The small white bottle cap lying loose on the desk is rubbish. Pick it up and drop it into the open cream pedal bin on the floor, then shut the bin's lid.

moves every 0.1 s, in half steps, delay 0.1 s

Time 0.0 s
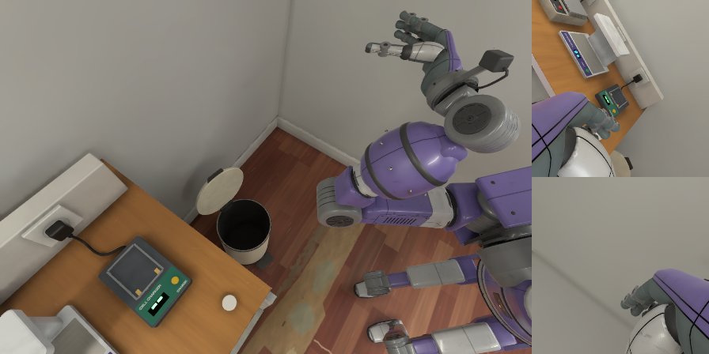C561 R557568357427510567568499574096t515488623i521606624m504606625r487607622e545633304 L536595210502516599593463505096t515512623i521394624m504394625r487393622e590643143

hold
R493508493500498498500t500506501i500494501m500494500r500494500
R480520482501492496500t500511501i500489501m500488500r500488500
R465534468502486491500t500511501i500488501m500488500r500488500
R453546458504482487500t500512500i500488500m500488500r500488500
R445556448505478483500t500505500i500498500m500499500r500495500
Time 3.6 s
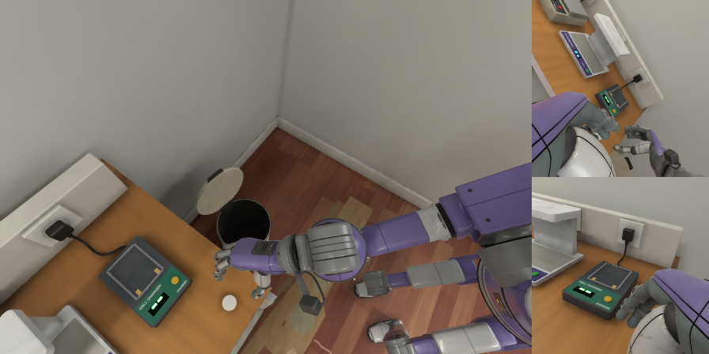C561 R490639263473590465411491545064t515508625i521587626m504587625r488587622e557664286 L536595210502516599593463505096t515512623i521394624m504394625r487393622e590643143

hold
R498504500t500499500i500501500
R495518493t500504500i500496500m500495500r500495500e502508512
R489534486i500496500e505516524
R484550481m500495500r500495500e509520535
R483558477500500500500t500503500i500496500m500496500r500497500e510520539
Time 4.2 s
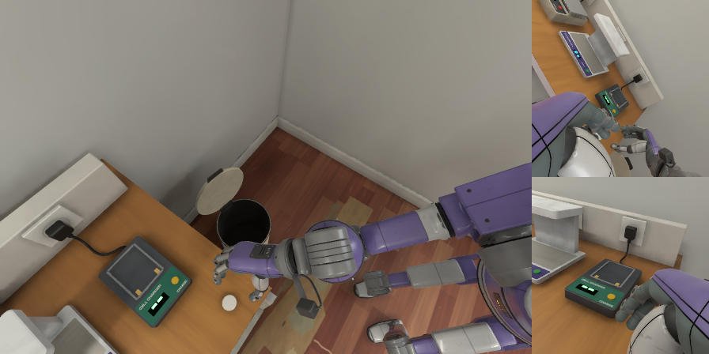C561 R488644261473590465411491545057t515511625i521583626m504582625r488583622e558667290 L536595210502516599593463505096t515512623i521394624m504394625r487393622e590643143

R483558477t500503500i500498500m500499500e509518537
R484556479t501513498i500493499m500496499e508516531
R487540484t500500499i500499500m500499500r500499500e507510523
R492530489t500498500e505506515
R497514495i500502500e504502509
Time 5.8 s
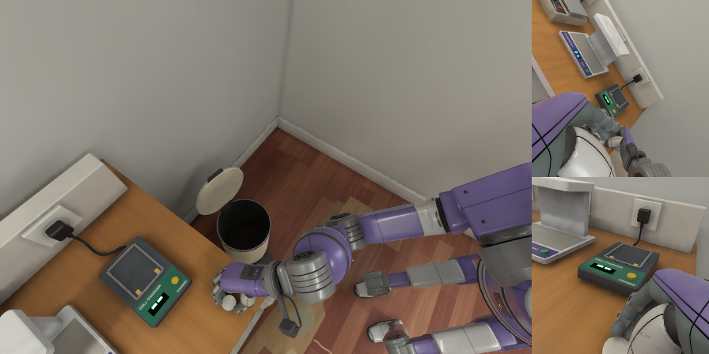C561 R484657255472590465411490545026t516525624i521565625m504566626r488568622e559670298 L536595210502516599593463505096t515512623i521394624m504394625r487393622e590643143

Rt500515496i500494498m500495498r500495500
Rt500512497m500493498
R500500498i500495499m501490497r500496499
R500486500e486484513
R501470504t499511497i499495499e479472518
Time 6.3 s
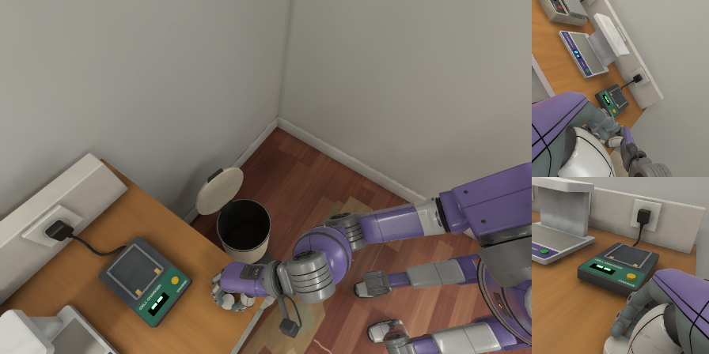C561 R484657256473590466411490545021t516529624i521562624m503568626r488564622e559669298 L536595210502516599593463505096t515512623i521394624m504394625r487393622e590643143

R500454510t498506499i499499500m500493498r500498500e478468513
R501452514
R500456522
R500470522t499508498
R500484512t499509498i500498499m501492498r500498500
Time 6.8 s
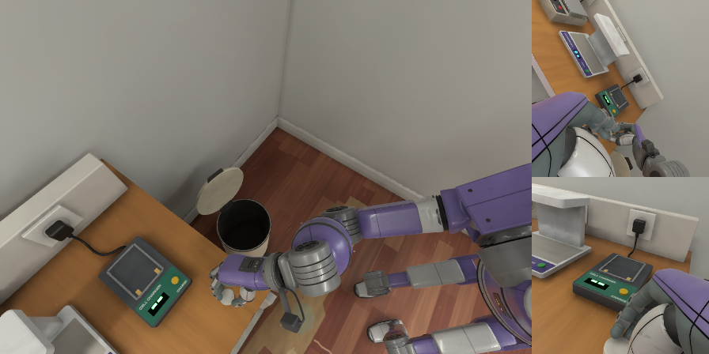C561 R484647259473590465411491545022t515528624i521561625m503567626r487560622e554662301 L536595210502516599593463505096t515512623i521394624m504394625r487393622e590643143

hold
hold
hold
R501500524504498501500
R502502551507496503500
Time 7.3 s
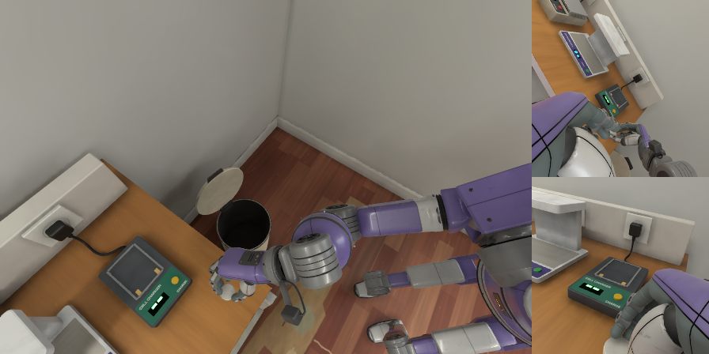C561 R484645260473590465411491545022t515528624i521561624m504567626r487558622e554662302 L536595210502516599593463505096t515512623i521394624m504394625r487393622e590643143

R504506579509494502500
R504510593513492504500
R504518601515492503500
R503530607515492505500e540520586
R501544608515490505500e552524587
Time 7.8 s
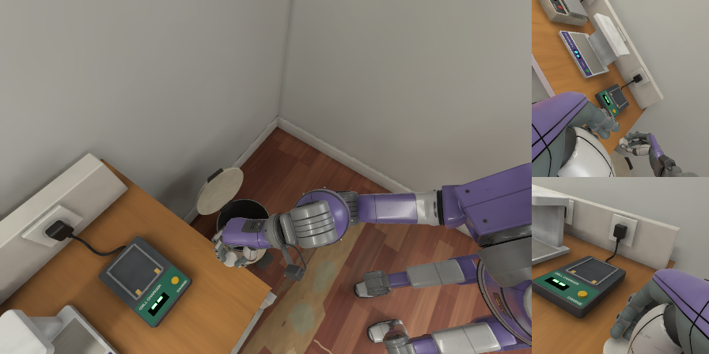C561 R485647279472592472409484539022t515528624i521561624m504567626r487558622e558665315 L536595210502516599593463505096t515512623i521394624m504394625r487393622e590643143

R502552604515490505500t499511497i500497499m500491497e559526580
R501562596515492503500t499512497i500496499e563528571
R499572588515492503500t499514496i500495499
R498582580515492505500
R498590574515490505500m501490497
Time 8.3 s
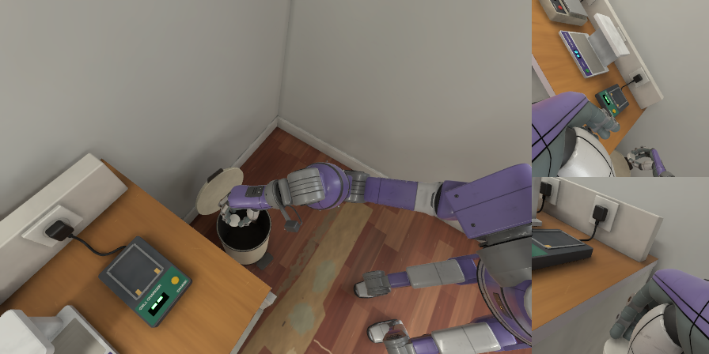C561 R485664307470594483407475528021t515528624i521561625m503567626r487558622e577673337 L536595210502516599593463505096t515512623i521394624m504394625r487393622e590643143

R499596566515490505500
R500598559515492505500
R498602553515492505500
R499604547515492505500
R500606541513492505500
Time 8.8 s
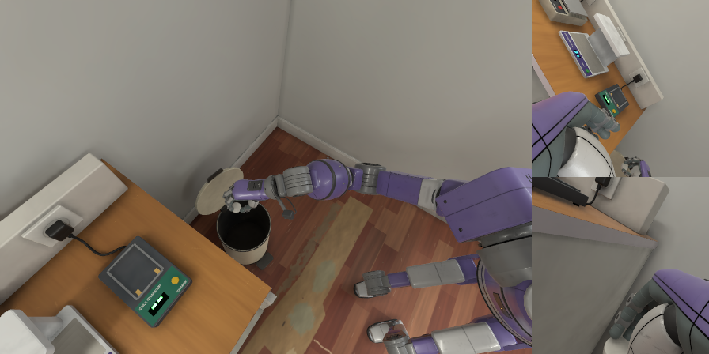C561 R485686322467594492407469518021t515528624i521561625m503567627r487558622e590677344 L536595210502516599593463505096t515512623i521394624m504394625r487393622e590643143

R501608536513490505500
R500612533515490505500
R502614528515492505500
R502614522515492505500
R504616522515492505500
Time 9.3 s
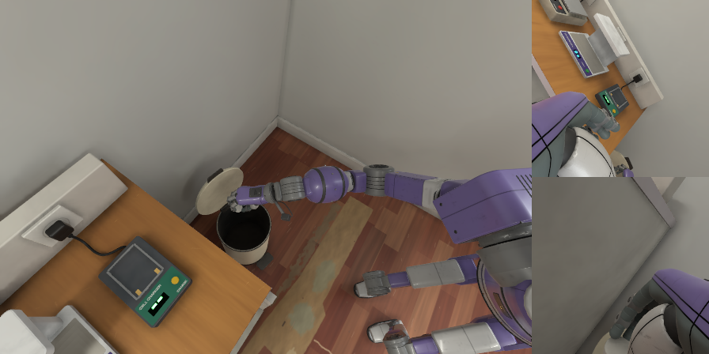C561 R485714332463593501407463506021t515528624i521561625m503567627r487558622e599682344 L536595210502516599593463505096t515512623i521394624m504394625r487393622e590643143

R504616520515490505500
R505612517513492505500
R507610515509496502500
R509610513
R508598511
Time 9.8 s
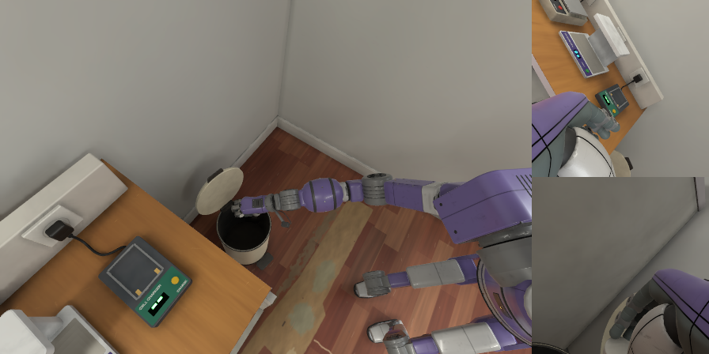C561 R486747338460591510409460495021t515528624i521561625m503567627r487558622e596686335 L536595210501516599593463505096t515512623i521394624m504394625r487393622e590643143

R510584508
R509568506t499510498i499497499m501490496
R505548505500500500500t498508498i499498499
R503528504
Rm501492497
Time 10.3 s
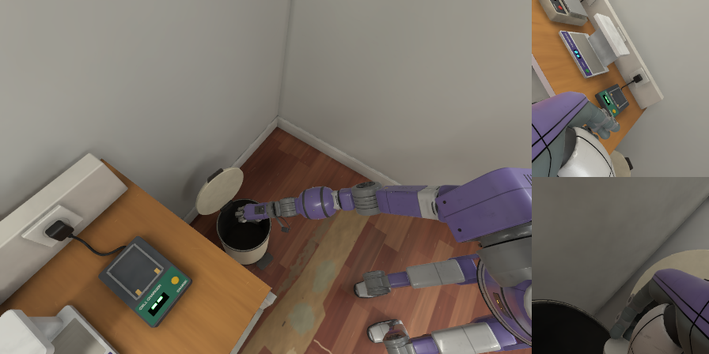C561 R488765339459591510409460494021t515527624i520561625m504566626r487558622e587686329 L536595210501516599593463505096t515512623i521394624m504394625r487393622e590643143

Rt499510498
hold
Rt500507499i500499500m500494498
R500498502t500503499m500498499
R500496502t500499500i500501500m500501500r500501500
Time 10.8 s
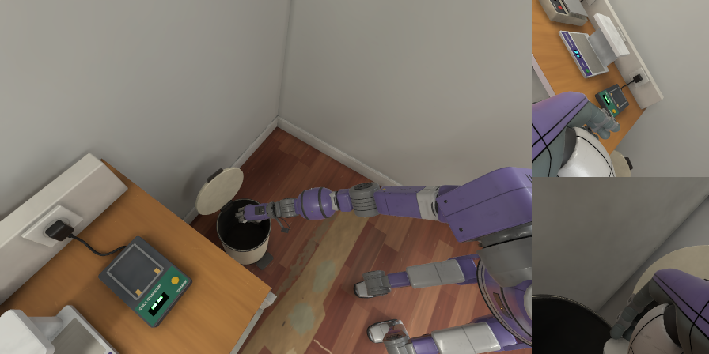C561 R488765339459591510409460495022t515527625i520561624m504567626r487558622e587686329 L536595210502516599593463505096t515512623i521394624m504394625r487393622e590643143

R500494500i500502500m500501500r500502500
R500492498t500498500i500503500m500502500r500503500
R500480498498504500500t500498500i500503500m500502500r500503500
R500466498496510501500t500495499i500507500m500505499r500507500
R500448498495516503500t500491500i500512501m500509500r500516500
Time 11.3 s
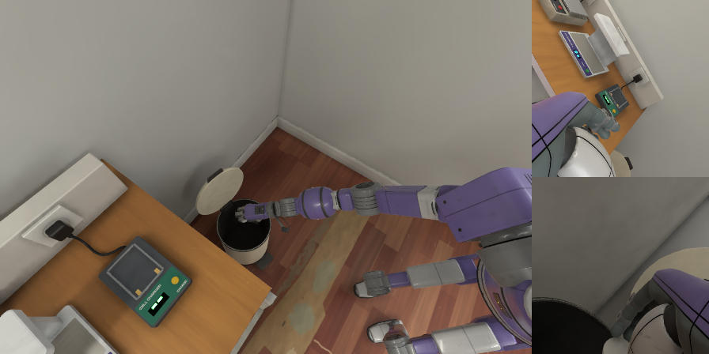C561 R488763339460591510409460496027t515524625i520564625m504569626r487561622e590686330 L536595210502516599593463505096t515512623i521394624m504394625r487393622e590643143

R496432501495522503500t500487500i500517501m500513500r500515500
R495414503493528504500t500484500i500518500m500515499r500517500
R493402505492530502500t500483500i500518500m500516499r500516501
R491396506490532502500t501482500i500515500m500517500r500517500
R485394509491534504500t501483499i500514500m500517500r500521499
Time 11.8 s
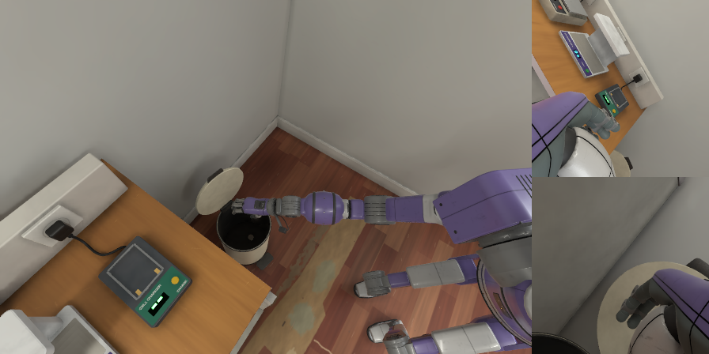C561 R487744340460591512410459516068t514505625i520588625m504589625r487585622e600694321 L536595210502516599593463504096t515512623i521394624m504394625r487393622e590643143

R480398512491534504500i500509499m500512500e473502458
R474398515491534504500i501507498e460490475
R464404524491534504500r500503500e442480485
R454412534491534504500e426472488
R444434546490532502500t500499500e417462494
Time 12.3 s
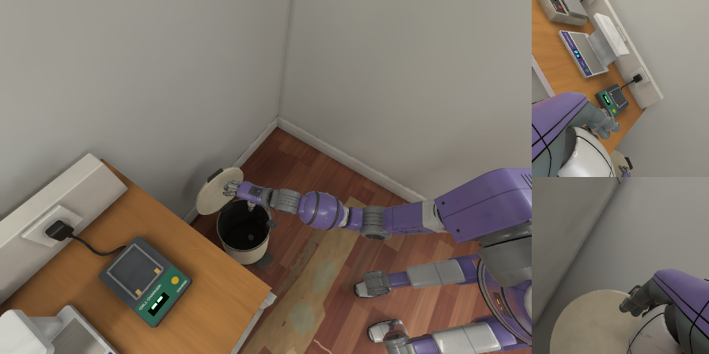C561 R481716345462591516423459549096t515488623i521601626m504606626r487607622e589693311 L536595210502516599593463505096t515512623i521394624m504394625r487393622e590643143

R441458553492528502500
R442486554495520503500
R447510553498512502500
R460536543500506500500
R473552528
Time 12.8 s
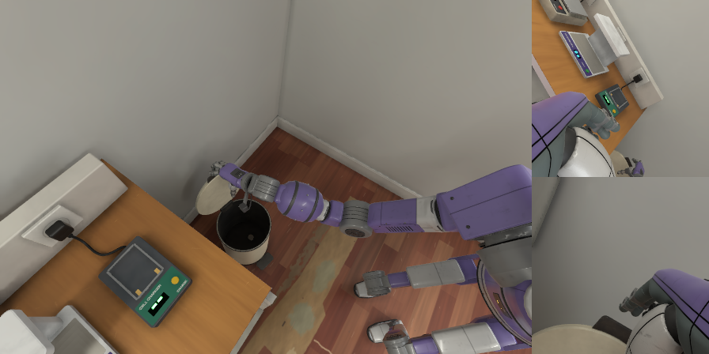C561 R467711358464591518434461564096t515487623i521601626m504606626r487607622e572681313 L536595210501516599593463505096t515512623i521394624m504394625r487393622e590643143

R488554513
R496544503
R500526500
Ri500505498
Ri500506498
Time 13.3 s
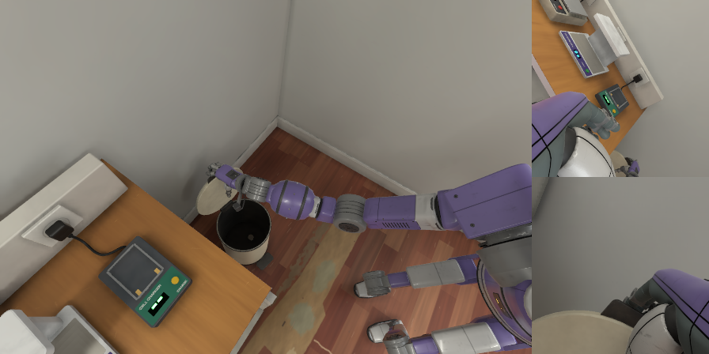C561 R464721360464591518434461565096t515488623i521602626m504606626r487607622e570679314 L536595210502516599593463505096t515512623i521394624m504394625r487393622e590643143

hold
R504500497i500504499
R512498487500498500500i500501500
R526498476500496500500i500499500
R538498464500494500500
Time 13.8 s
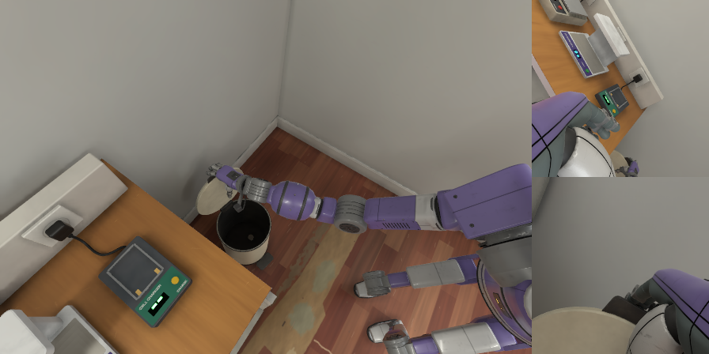C561 R466720359464591518434461564096t515488623i521607624m504606626r487607622e573682313 L536595210502516599593463505096t515512623i521394624m504394625r487393622e590643143

R547500458500492500500
R555504450500492500500e569546488
R560508445500490500500e578544501
R566516440500490500500i500505498e582540504
R569524435500488500500e588536511
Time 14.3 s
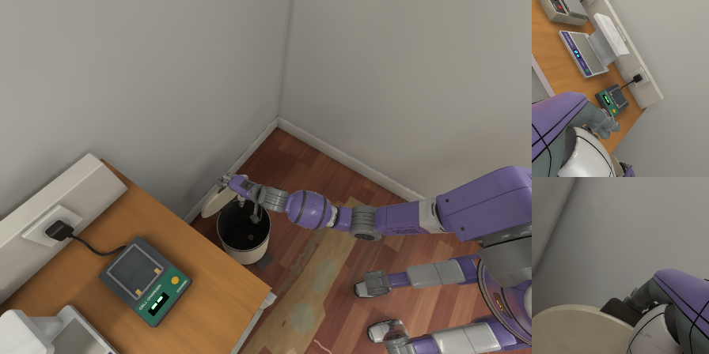C561 R479721347462591516429461559096t515488623i521602625m504606626r487607622e591694311 L536595210502516599593463504096t515512623i521394624m504394625r487393622e590643143

R569532435498488500500i500506498e586528511
R567538440498488500500i500504499e581520518
R566548442500486500500i500502499e577516509
R564554444500486500500e573512510
R559560447500486500500e565506509
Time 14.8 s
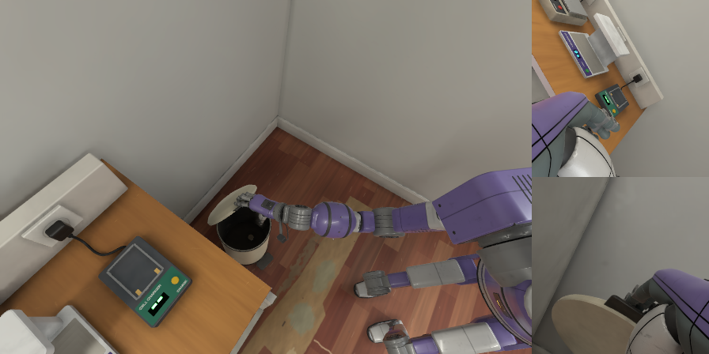C561 R495729332461591512424460552096t515488623i521606624m504606625r487607622e608698314 L536595210502516599593463504096t515512623i521394624m504394625r487393622e590643143

R554566453500488500500e556504505
R553576457500488498500e548502507
R547578462498488498500e539500502
R542584465500486500500e529498504
R535586471500486500500e516500501
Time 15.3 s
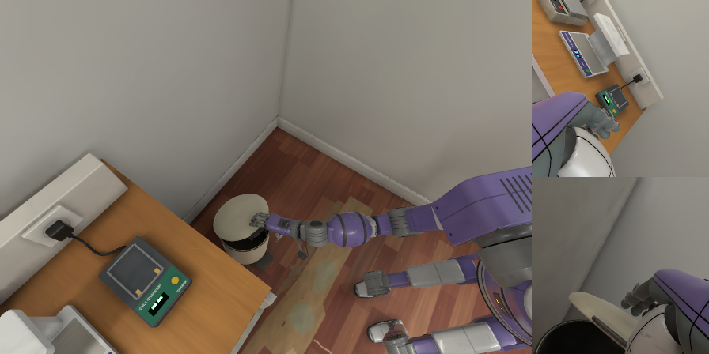C561 R509747320460591507419461543096t515488623i521606624m504606625r487607622e623700315 L536595210502516599593463505096t515512623i521394624m504394625r487393622e590643143

R531588480500488500500e505502497
R525588483498488500500e495502493
R518578488500488500500e486500493
R513566493500490500500e480500494
R507550496500494500500e479500496
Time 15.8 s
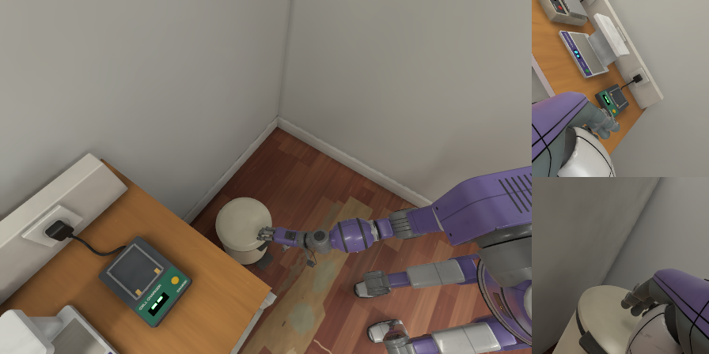C561 R517770314459591503414461533096t515488623i521606624m504606625r487607622e622700313 L536595210502516599593463505096t515512623i521394624m504394625r487393622e590643143

R504536499500496500500e480500502
R502520500
hold
R500508500498500498500m500498501
Rm500497501
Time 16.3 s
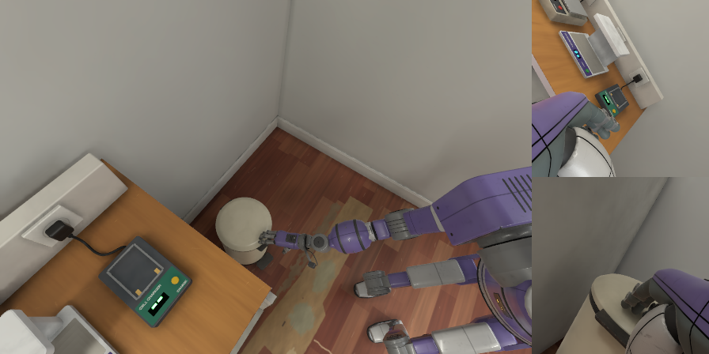C561 R518776313458591502414459530096t515488623i521606624m504609625r487607622e620700313 L536595210502516599593463505096t515512623i521394624m504394625r487393622e590643143

R498506502m501496501
R498502502
R498486502m500495501
R500462502
R506438501m500499500
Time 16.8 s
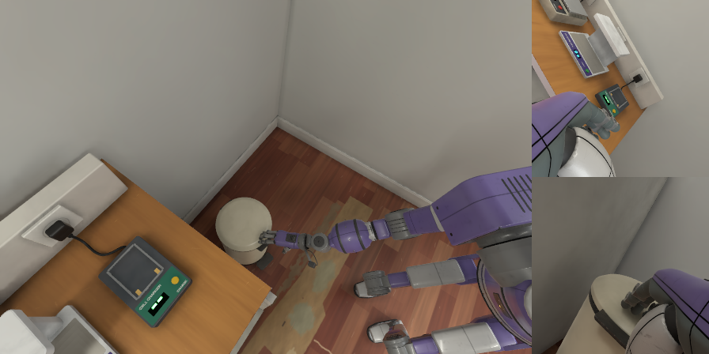C561 R518775314458591501414460530096t515488623i521606624m504606625r487607622e621700314 L535595210502516599593463505096t515512623i521394624m504394625r487393622e590643143

R516424497m500502500
R523418493
R529418494e537474562
R533428493
R533436493
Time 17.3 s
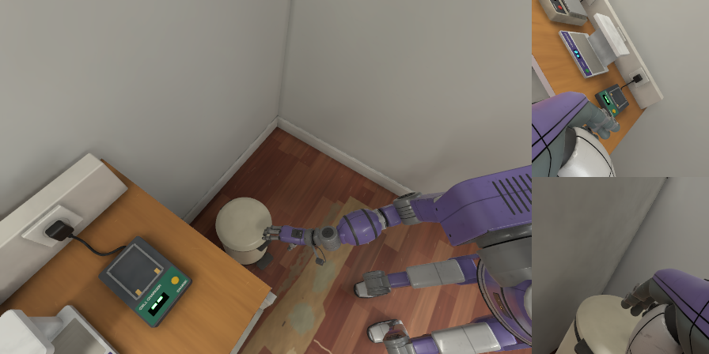C561 R523754313459591501413460531096t515488623i521606624m504606625r487607622e632694330 L536595210502516599593463504096t515512623i521394624m504394625r487393622e590643143

R529450494
R524460497
R512478500
hold
R500500500
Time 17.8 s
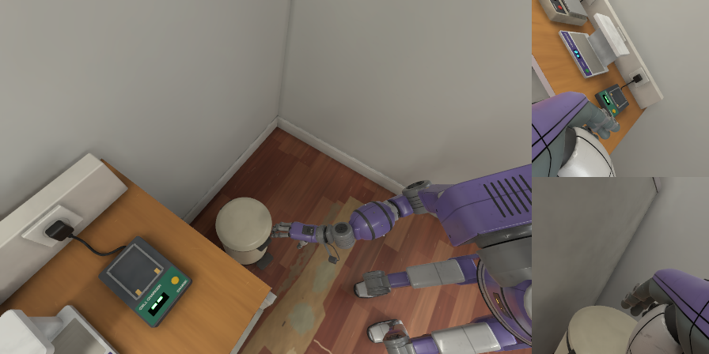C561 R529744312459591501413460531096t515488623i521606624m504606625r487607622e637691334 L536595210502516599593463504096t515512623i521394624m504394625r487393622e590643143

hold
hold
hold
hold
hold
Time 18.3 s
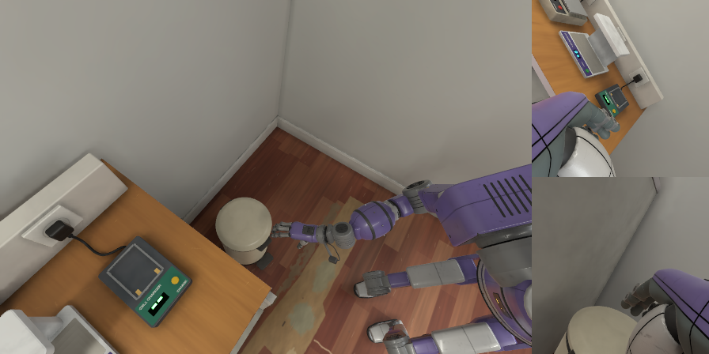C561 R529744312459591501413460531096t515488623i521606624m504606625r487607622e637691334 L536595210502516599593463505096t515512623i521394624m504394625r487393622e590643143

hold
hold
hold
hold
hold
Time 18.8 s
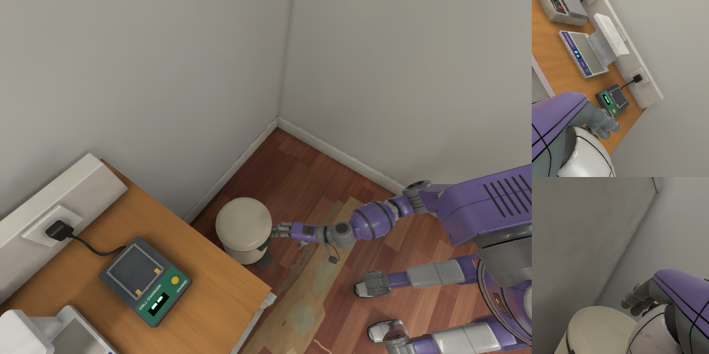C561 R529744312459591501413460531096t515488623i521606624m504606625r487607622e637691334 L536595210502516599593463505096t515512623i521394624m504394625r487393622e590643143

done
